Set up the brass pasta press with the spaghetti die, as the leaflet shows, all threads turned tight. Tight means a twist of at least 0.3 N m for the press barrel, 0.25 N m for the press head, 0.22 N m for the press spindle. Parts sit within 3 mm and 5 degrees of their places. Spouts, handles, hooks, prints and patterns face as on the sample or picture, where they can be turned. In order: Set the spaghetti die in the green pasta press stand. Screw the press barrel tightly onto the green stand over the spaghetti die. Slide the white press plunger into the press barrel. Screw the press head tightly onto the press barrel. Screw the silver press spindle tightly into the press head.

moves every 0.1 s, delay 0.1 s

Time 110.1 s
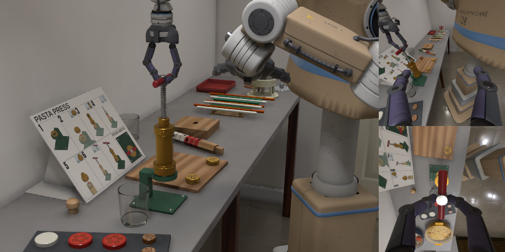C518 R482576584500600500593500464017t500483645i500516646e519494623 L531557505516538591598506481126t500575646i500426647e573540430

R502495500500493500500
R502494500500494501500
R502491501499508501500
R502490502500525500500e502497496
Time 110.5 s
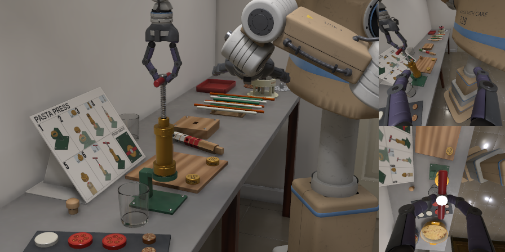C518 R482574584500600500593500464017t500483645i500517646e520493624 L531557504516538591598506481126t500575646i500426647e573540430

R501494502500532500500e501499494
R501497502500533500500e500501496
R502499503500532500500
R502499503500530500500e499503497
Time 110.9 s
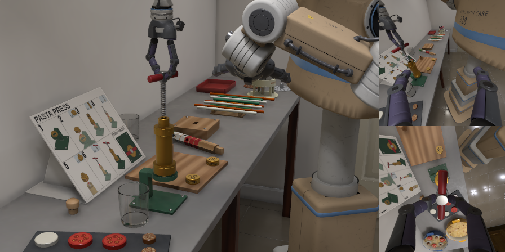C518 R482573584500600500566500425017t500483645i500517646e520492623 L531557504516538591598506481126t500575646i500426647e573540430

R502502502500519500500
R502505501500506500500
R502506502
R502505502
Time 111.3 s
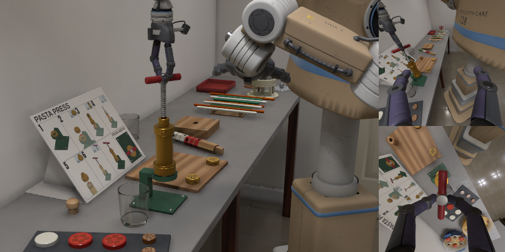C518 R482575584500600500552500414017t500483645i500517646e519493623 L531557504516538591598506481126t500575646i500426647e573540430

hold
hold
hold
hold
R502499500500506500500
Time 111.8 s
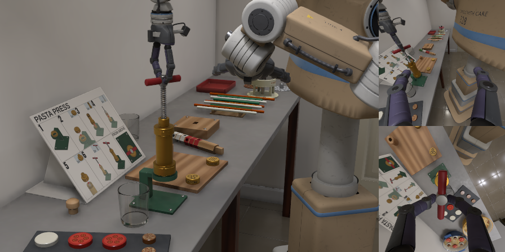C518 R481576584500600500552500414017t500482645i500516646e519494624 L531557505516538591598506481126t500575646i500426647e573540430

R502498500499513500500e500501496
R502498500499516500500
R502497500500516500500t500521490i500472486e501500496
R502496500500516500500
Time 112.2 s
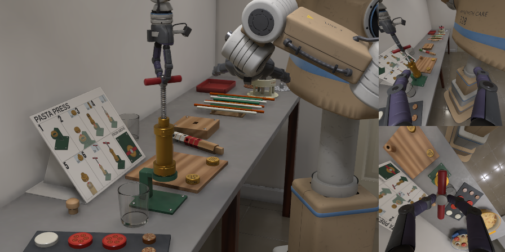C518 R481576584500600500535500406017t500482646i500516646e519494623 L531557505516538591598506481126t500575646i500426647e573540430

R502496500500515500500
R502496500500509500500
hold
hold
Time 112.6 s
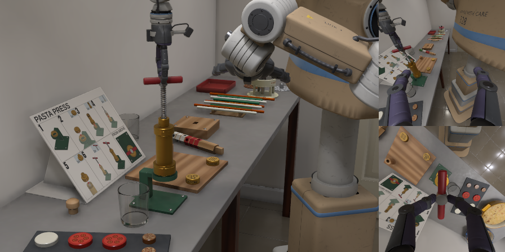C518 R481576584500600501519500402017t500482645i500516646e519494623 L530557505516538591598506481126t500575646i500426647e573540430

R502498501
hold
hold
hold
R502498501
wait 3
Rt500515494i500479491
R501497501500501500500t500505498i500494498
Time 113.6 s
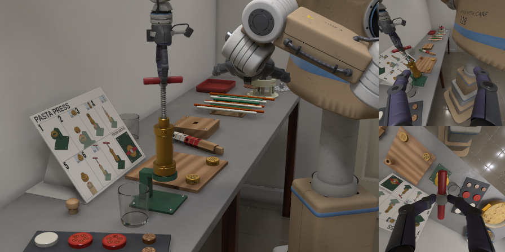C518 R481576584500600500519500402017t500482646i500516646e519495624 L531557505516538591598506481126t500575646i500426647e573540430

R493500507t500499500i500501500
R485504513t500497500i500503500
R481504517500500501500t500493500i500505499
R482502518t500482501i500516499
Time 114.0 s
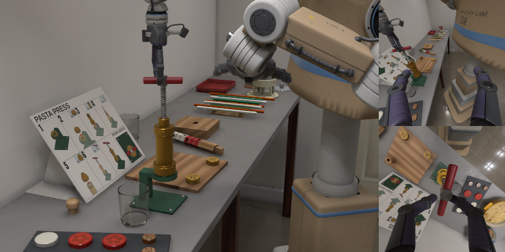C518 R476577587500600500519500402027t500479646i500523647e518496623 L531557504516538591598506481126t500575646i500426647e573540430

R486500518t500472501i500530498
R492499515t500471500i500535498
R495499517i500521500
R498499521i500508500e500498509
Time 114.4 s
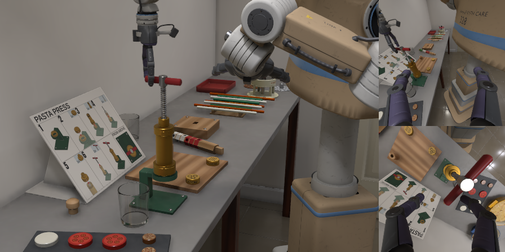C518 R471577594500600500519500402089t500449646i500554646e517497625 L531557505516538591598506481126t500575646i500426647e573540430

R505500527t500497500
R515500529i500498500
R524500525
R531500514e507493526
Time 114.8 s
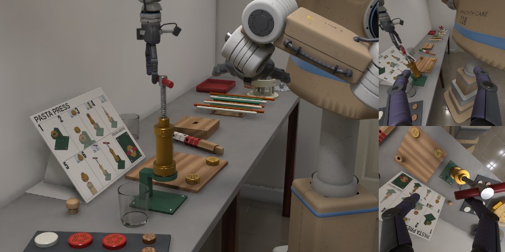C518 R476577605499600500518500402093t500446646i500555646e519494639 L530557505516538591598506481126t500575646i500426647e573540430

R533500500i500497501e506493514
R531500488
R522500476
R511500470i500501500
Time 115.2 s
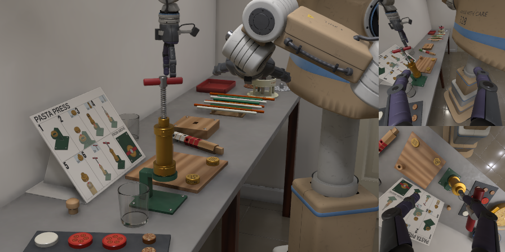C518 R487578600499600500518500402089t500446646i500551647e521492642 L531557505516538591598506481126t500575646i500426647e573540430

R498500470
R486500473i500503500
R477499483
R472499494i500503500
